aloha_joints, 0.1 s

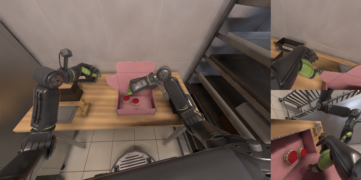R joints 32 23 -20 113 71 -87 -70, 455 -66 123, 46 25 -85, -30 95 12, 49, tips 14 3 124, 15 91 126, 6 43 73, -10 41 63, -22 40 57. L joints 37 25 -15 117 38 -82 71, 547 121 230, 25 -73 -64, -95 -33 0, 28, tips 15 -25 124, 21 -69 125, 4 -68 125, -12 -69 122, -28 -71 109. Torso joints 448. Base. Head -11 49. Camera 101 -13 555, 65 -13 -75, -19 -98 0
[0.650, 0.435, -0.261, 2.043, 0.669, -1.429, 1.246, 0.30, 0.015, -0.025, 0.124, 0.021, -0.069, 0.125, 0.004, -0.068, 0.125, -0.012, -0.069, 0.122, -0.028, -0.071, 0.109, 0.553, 0.394, -0.344, 1.969, 1.247, -1.520, -1.218, 0.51, 0.014, 0.003, 0.124, 0.015, 0.091, 0.126, 0.006, 0.043, 0.073, -0.010, 0.041, 0.063, -0.022, 0.040, 0.057, 0.448, 0.000, 0.000, 0.000, -0.189, 0.849]

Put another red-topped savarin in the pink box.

[0.647, 0.436, -0.262, 2.043, 0.667, -1.426, 1.245, 0.30, 0.015, -0.026, 0.125, 0.021, -0.069, 0.125, 0.004, -0.069, 0.125, -0.012, -0.069, 0.122, -0.027, -0.071, 0.109, 0.421, 0.513, -0.168, 2.066, 1.365, -1.517, -1.278, 0.51, 0.015, 0.003, 0.124, 0.015, 0.091, 0.126, 0.006, 0.043, 0.073, -0.010, 0.041, 0.064, -0.022, 0.040, 0.058, 0.449, 0.000, 0.000, 0.000, -0.187, 0.848]
